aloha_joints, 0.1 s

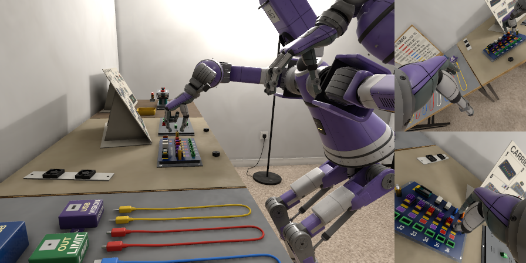R joints 129 20 -92 93 -122 79 -104, 612 9 74, 0 0 -100, 100 1 0, 16, tips 15 25 124, 15 68 126, 6 43 73, -10 41 66. L joints 148 97 -62 127 100 -100 31, 348 368 259, 0 0 -100, -100 0 0, 96, tips 15 12 123, 21 -106 124, 4 -106 125, -13 -107 122. Torso joints 282. Base. Camera 634 942 317, -10 -96 -26, -99 10 1
[2.579, 1.698, -1.073, 2.223, 1.747, -1.746, 0.546, 1.00, 0.015, 0.012, 0.123, 0.021, -0.106, 0.124, 0.004, -0.106, 0.125, -0.013, -0.107, 0.122, 2.258, 0.352, -1.597, 1.618, -2.130, 1.382, -1.824, 0.16, 0.015, 0.025, 0.124, 0.015, 0.068, 0.126, 0.006, 0.043, 0.073, -0.010, 0.041, 0.066, 0.282, 0.000, 0.000, 0.000]

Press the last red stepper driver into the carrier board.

[2.579, 1.696, -1.073, 2.223, 1.747, -1.746, 0.548, 1.00, 0.015, 0.012, 0.123, 0.021, -0.106, 0.124, 0.004, -0.106, 0.125, -0.013, -0.107, 0.122, 2.282, 0.460, -1.577, 1.649, -2.090, 1.367, -1.907, 0.16, 0.015, 0.025, 0.124, 0.016, 0.068, 0.126, 0.006, 0.044, 0.074, -0.010, 0.041, 0.066, 0.282, 0.000, 0.000, 0.000]
